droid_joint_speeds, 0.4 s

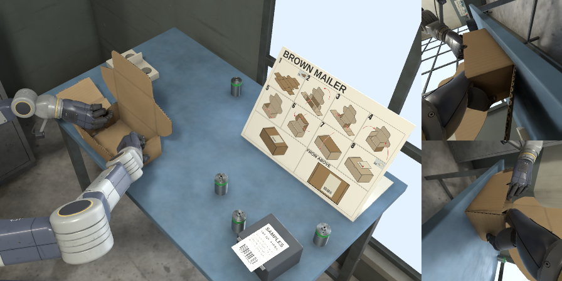R joints 36 100 -122 82 -18 9 61, 621 -102 844, 69 2 -72, -2 100 1, 3, tips 18 44 122, 22 62 123, 7 62 123, -10 44 56, -22 42 51. L joints 44 37 -65 91 53 -35 -94, 627 98 857, 92 3 -38, -3 100 0, 0, tips 14 -40 123, 22 -52 124, 6 -51 126, -10 -43 56, -22 -41 51. Torso joints 473. Base. Camera 186 -862 1864, 45 49 -75, 74 -67 0

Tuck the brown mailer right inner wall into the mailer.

[-0.10, 0.23, -0.11, -0.08, 0.16, 0.28, 0.23, 1.00, 0.000, 0.000, 0.000, 0.000, 0.000, 0.000, 0.000, 0.000, 0.000, 0.000, 0.000, 0.000, 0.000, 0.000, 0.000, 0.01, -0.01, 0.00, 0.01, -0.01, 0.00, 0.00, 1.00, 0.000, 0.000, 0.000, 0.000, 0.000, 0.000, 0.000, 0.000, 0.000, 0.000, 0.000, 0.000, 0.000, 0.000, 0.000, 0.000, 0.000, 0.000, 0.003]
